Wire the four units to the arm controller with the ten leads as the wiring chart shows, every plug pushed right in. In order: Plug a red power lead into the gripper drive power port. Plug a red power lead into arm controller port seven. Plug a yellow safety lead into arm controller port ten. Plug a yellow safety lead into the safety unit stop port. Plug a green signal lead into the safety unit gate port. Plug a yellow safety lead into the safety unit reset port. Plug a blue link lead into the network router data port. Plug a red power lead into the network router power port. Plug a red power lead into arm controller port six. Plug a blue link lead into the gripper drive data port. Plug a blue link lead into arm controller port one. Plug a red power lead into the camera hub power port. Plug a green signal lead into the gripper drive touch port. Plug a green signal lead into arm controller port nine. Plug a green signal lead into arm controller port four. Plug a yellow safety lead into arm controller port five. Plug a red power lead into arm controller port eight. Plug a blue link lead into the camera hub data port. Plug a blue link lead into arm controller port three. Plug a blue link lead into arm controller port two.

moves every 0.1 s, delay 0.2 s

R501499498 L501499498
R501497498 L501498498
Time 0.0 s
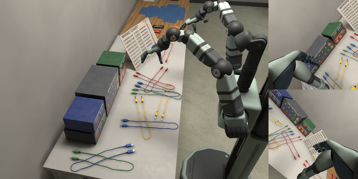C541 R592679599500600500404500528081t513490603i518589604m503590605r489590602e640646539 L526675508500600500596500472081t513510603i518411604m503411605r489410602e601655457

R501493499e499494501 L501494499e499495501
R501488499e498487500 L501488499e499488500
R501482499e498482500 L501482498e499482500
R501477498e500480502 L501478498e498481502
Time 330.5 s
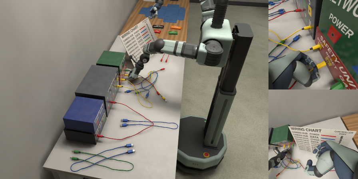C541 R537682667493552415444568547014t514521590i514558591m506536562r492534555e616614664 L489764593449567554516446582000t514471590i516456592m505463555r492466549e541675547

L487497502t503482489i504517487r499499499
L485497502t503480488i504518486
L489498502t504478485i505520483
L492497501
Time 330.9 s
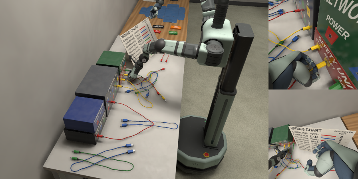C541 R537682667493552415444568547014t514521590i514558591m506536562r492534555e616615664 L487763594449567554516446582000t514471590i516456592m505462553r492465547e541676548

Li505520484
hold
hold
L497498499
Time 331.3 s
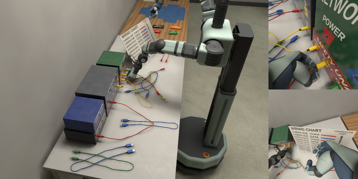C541 R537682667493552415444568547014t514521590i514558591m506536562r492534555e616615664 L486764594449567554516446582000t514470590i516456592m505462553r491464547e542677548

L501499498
L502499498t502484491i503513489m500500502r501501501
Lt501497498i500498497m500501504r501502505
Lt500507500i499487499m500502507r501502506
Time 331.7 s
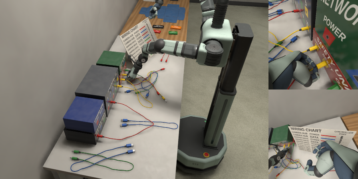C541 R536683667493552415444569547014t514521590i514558591m506536562r492534555e616615665 L486763594449567554516446582000t514470591i516456592m505462553r491464547e541676548

Lt500510501i498485500m500501507r500502506
Lt499511501r500500504
Lt499505500i499496501m500499503
Lt500501499
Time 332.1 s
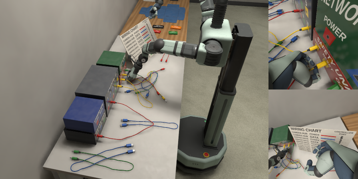C541 R537683667493552415444568547014t514521590i514558591m506536562r492534555e616614664 L486763594449567554516446582008t514475591i515446591m505464559r492467553e541676547

R501500498 Lm500500501
R501505495502499501500 L504496498
R500511491504497502500 L508492496
R499521484508495504500 L513486492
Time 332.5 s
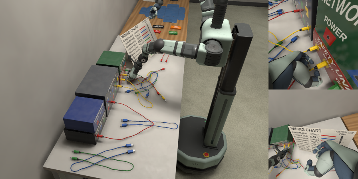C541 R536683667493553415444568547014t514521590i514558591m506536562r492534555e616614664 L487763594449567554516446582015t514480590i514442592m505463562r492466555e541676547

R499530478510493506500 L517480489
R499534475511492507500 L517474488500501500500
R499537475511492507500 L514469487501503500500
R499537475511493508500 L509463485502507500500e495472469
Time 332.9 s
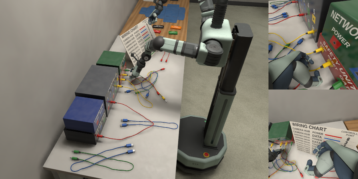C541 R536694660496562422435558549014t514521590i514558591m506536562r492534555e612613660 L493756590449566554517446582015t514480590i514442592m505464562r492466555e539669543

R498537475510493509500 L505458482502510500500
R498536474509493509500 L503457478502511500500
R499536475508493510500 L503457475502512499500
R499536475508493510500 L503460472502512499500
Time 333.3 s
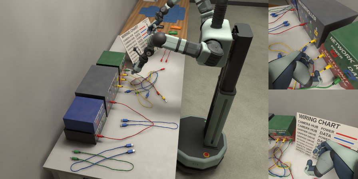C541 R535712650496573432423541549014t514521590i514558591m506536562r492534555e603614655 L496739584455565562526444578015t514480590i514442592m505464562r492466555e538656530

R499537475507492511500 L503461469502512500500
R498537475506492512500 L502465467502511500500
R498537476506493512500 L502467466502511499500
R499536476506493512500 L503468464502511499500
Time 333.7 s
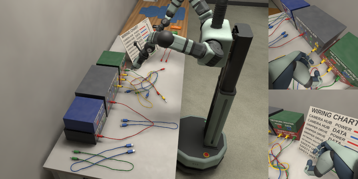C541 R534729639492580440412523542014t514521590i514558591m506536562r492534555e591621656 L498722571467563571540442571015t514480590i514442592m505464562r492466555e542643508

R499533478504493512500 L504470463503511499500
R499524484503495509500 L504472462503511499500
R500515491502497506500 L503473461502512499500e526509456
R501506495 L503474461502512499500e525512462
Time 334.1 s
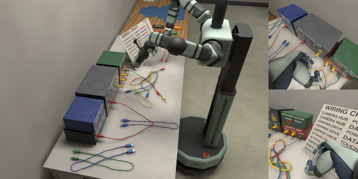C541 R532744629484582445406504534014t514521590i514558591m506536562r492534555e579638661 L499708555481560577550439561015t514480590i514442592m505464562r492466555e552639484

L503474460502513499500
L504476460502513499500
L504477460502514499500
L503478462502515498500
